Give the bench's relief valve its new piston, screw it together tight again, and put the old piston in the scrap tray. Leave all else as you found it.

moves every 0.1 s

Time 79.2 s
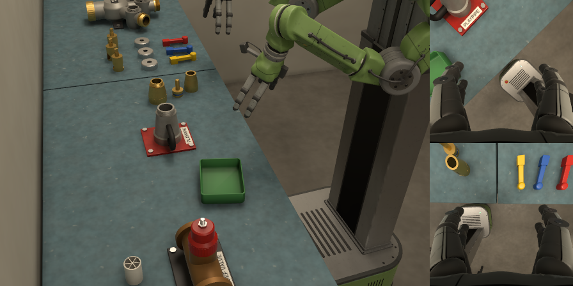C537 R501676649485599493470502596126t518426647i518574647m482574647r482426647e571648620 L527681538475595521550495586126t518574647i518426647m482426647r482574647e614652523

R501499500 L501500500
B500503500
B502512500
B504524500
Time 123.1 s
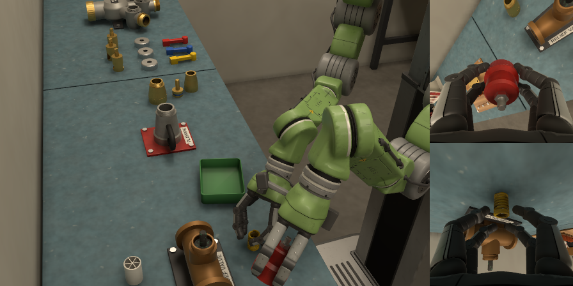C537 R520706434464581453580500440041t518472646i518529647m482519647r482481647e579660531 L523662377459585467531547583039t519527646i518473646m482473646r482527646e595658435

Rt500499500i500502500 Li506536484m506536485r506463484
R500496501t500502500i500498500 Li506536484m506536485r506463484
R500488501 Li506536484m506536485r506463484
R500477500m500501500r500499500 Li506536484m506536485r506463484
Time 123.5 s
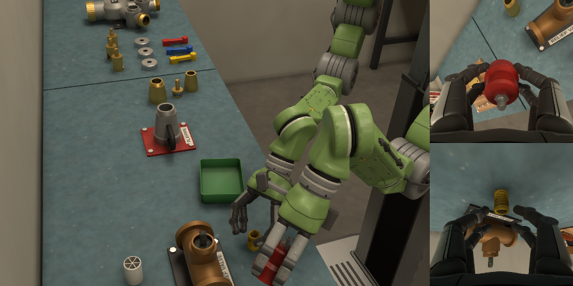C537 R520703434464581453580500439040t518472646i518528647m482527647r482473647e579659531 L523662377459585467531547583039t519527646i518473646m482473646r482527646e595658435

R498468499 Li506536484m506536485r506463484
R494462496500501500500t500503500i500496500m500496500r500504500 Li506536484m506536485r506463484
R487461491t500504500i500495500m500495500r500505500 Li506536484m506536485r506463484
R479461484501502500500t500504500i500495500m500495500r500505500 Li506536484m506536485r506463484
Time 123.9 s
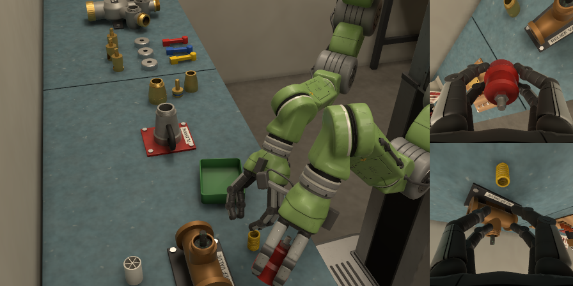C537 R516688431464581453579500439033t518476646i518524647m482524647r482476647e576656527 L523662377459585467531547583039t519527646i518473646m482473646r482527646e595658435

R472466478501502499500t500504500i500495500m500496500r500504500 Li506536484m506536485r506463484
R468469475501503499500t500502500i500497499m500496499r500504499e475475464 Li506536484m506536485r506463484
R466472474500503500500t500500501i500499500m500499500r500501500e474472466 Li506536484m506536485r506463484e499502498
R468473475500503500500t500501500i500498500m500498500r500502500 Li506536484m506536485r506463484
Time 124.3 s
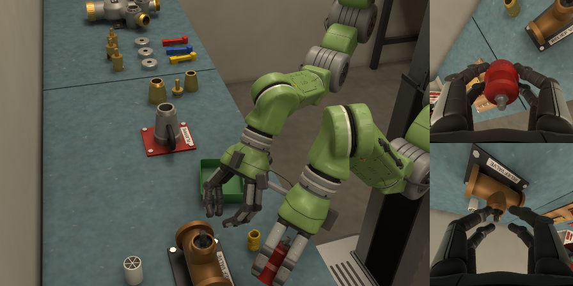C537 R503676420463582456577500436027t518478647i518521646m482520646r482480646e567646513 L523662377459585467531547583039t519527646i518473646m482473646r482527646e595658435

R471476478t500505498i500493498m500493498r500508498 Li506536484m506536485r506463484
R476479482500502500500t500501500i500500501m500499500r500501500 Li506536484m506536485r506463484
R483488487t500500501i500501500m500502500r500498500 Li506536484m506536485r506463484
R488493492t500499501i500503501r500496501 Li506536484m507536485r506463484
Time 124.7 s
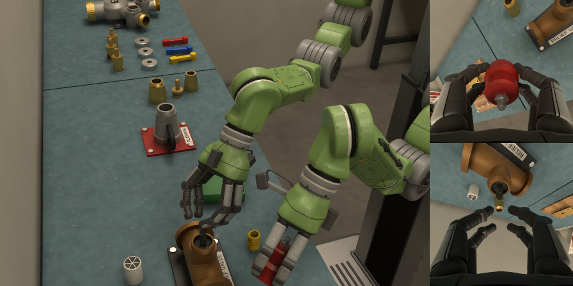C537 R494670413462582457575500434023t518480646i518519646m482518646r482482646e559637503 L523662377459585467531547583039t519527646i518473646m482473646r482527646e595658435

R494497497i500501500 Li506536484m507536485r506463484
Li506536484m507536485r507463484
Li507536484m507536485r507463484
Li507536484m507536485r507463484
R501502501 Li507536484m507536485r507463484
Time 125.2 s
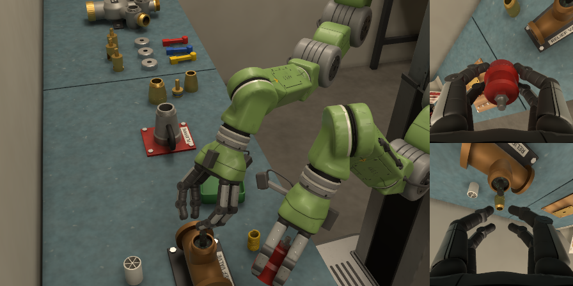C537 R492669412462582457575500434024t518480647i518520646m482520646r482480646e558635502 L523662377459585467531547583039t519527646i518473646m482473646r482527646e595658435

R502509501500501500500 Li507536484m507536485r507463484
R502516501 Li507536484m507536485r507463484
R501520502 Li507536484m507536485r507463484
R501519502t500504500i500497500m500497500r500504500 Li507536484m507536485r507463484
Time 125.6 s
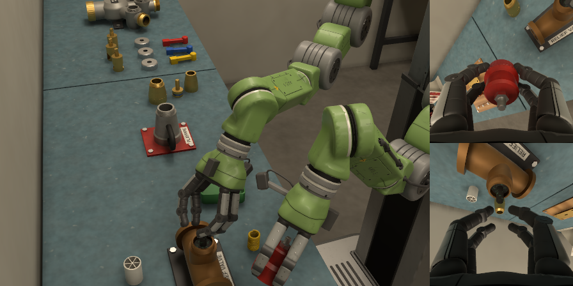C537 R492675411462582457574500433024t518480647i518520646m482520646r482480646e558637502 L523662377459585467531547583039t519527646i518473646m482473646r482527646e595658435

R501517502t500505500i500496500m500496500r500505500 Li507536484m507536485r507463484
R501512501t500505500i500496500r500505500 Li507536484m507536485r507463484
R501507502t500505500i500495500m500496500r500505500 Li507536484m507536485r507463484
Rt500501500i500496500m500496500r500505500 Li507536484m507536485r507463484
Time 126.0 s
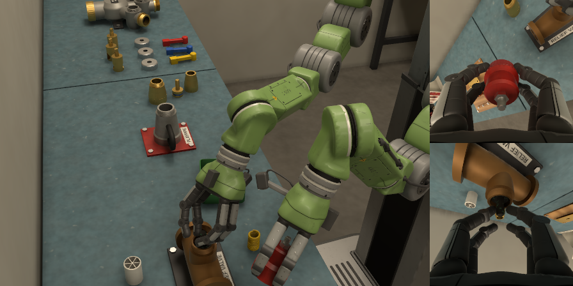C537 R492681412462582457574500433014t518485647i518516646m482516646r482486647e559639503 L523662377459585467531547583039t519527646i518473646m482473646r482527646e595658435

Ri500495500m500496500r500505500 Li507536484m507536485r507463484
Ri500495500m500496500r500505500 Li507536484m507536485r507463484
Ri500499500m500496500r500505500 Li507536484m507536485r507463484
Ri500501500m500496501r500505500 Li507536484m507536485r507463484
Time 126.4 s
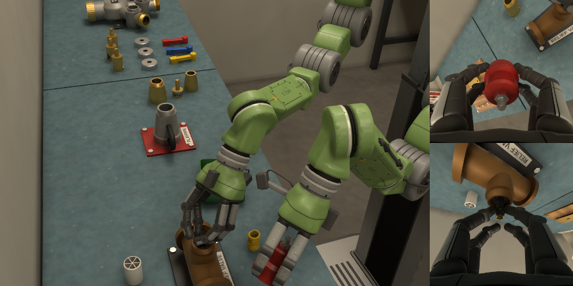C537 R493681412462582457574500433012t518485647i518512647m482512646r482491647e559640503 L523662377459585467531547583039t519527646i518473646m482473646r482527646e595658435

Rm500496501r500505500 Li507536484m507536485r507463484
Rm500495500r500503500 Li507536484m507536485r507463484
Rt500502499i500497499m500497499r500502499 Li507536484m507536485r507463484
Rt500509497i500487495m500488494r500512494 Li507536484m507536485r507463484
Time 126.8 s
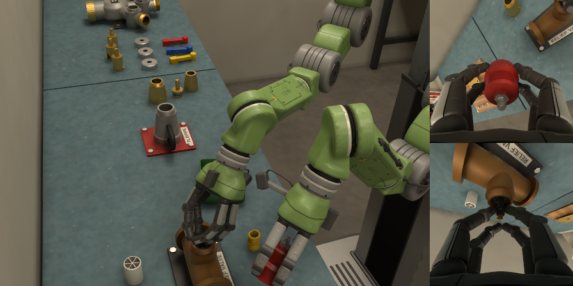C537 R493681412462582457574500433013t518485647i518513647m482508647r482494647e559640503 L523662377459585467531547583039t519527646i518473646m482473646r482527646e595658435

Rt500516493i500478489m500479488r500521488 Li507536484m507536485r507463484
Rt500519491i500474486m500475485r500525484 Li507536484m507536485r507463484
R501498501i500475487r500524485 Li507536484m507536485r507463484
Li507536484m507536485r507463484
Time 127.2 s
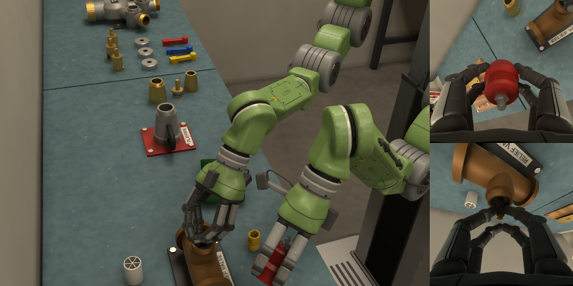C537 R492681412462582457574500433008t518487646i518511646m482507646r482497645e559640503 L523662377459585467531547583039t519527646i518473646m482473646r482527646e595658435

R501497501r500524486 Li507536484m507536485r507463484
R501496501 Li507536484m507536485r507463484
Li507536484m507536485r507463484
Li507536484m507536485r507463484
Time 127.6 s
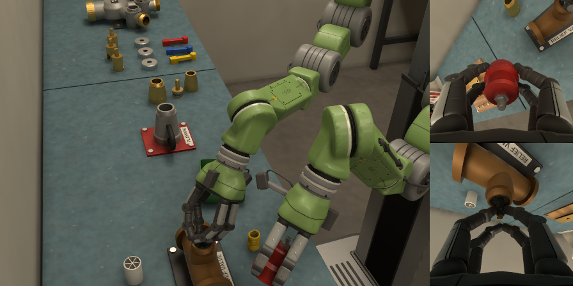C537 R493681411462582457574500433008t518487646i518511646m482507646r482497646e559639503 L523662377459585467531547583039t519527646i518473646m482473646r482527646e595658435

Li507536484m507536485r507463484
Li507536484m508536485r507463484
R501491502 Li507536484m508536485r507463484
R501481502 Li507536484m508536485r508463484
R502472504 Li507536484m508536485r508463484
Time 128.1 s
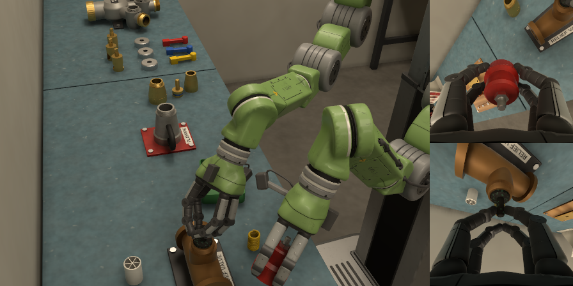C537 R492676412461582457574500433008t518487646i518511646m482507646r482497646e558639503 L523662377459585467531547583039t519527646i518473646m482473646r482527646e595658435

R503471509500501500500 Li508536484m508535485r508463484
R504479523500503500500 Li508536484m508535485r508463484
R505491539500505500500 Li508536484m508536485r508463484
R507503550500506500500 Li508536484m508536485r508463484
